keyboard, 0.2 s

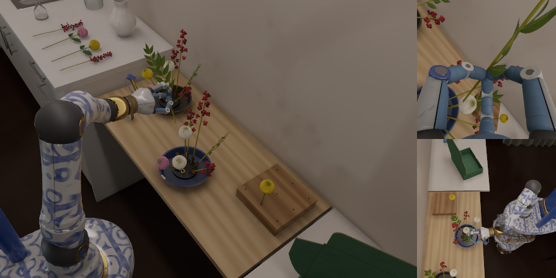R -85 778 958, 72 24 65, 68 -43 -60, 1, tips 0 -10 133, 7 5 133, -6 5 133. Base. Camera 1911, 4 72 70, 100 -6 0

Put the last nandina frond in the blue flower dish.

> a17 f42 w25 k3 e1 l3 x1
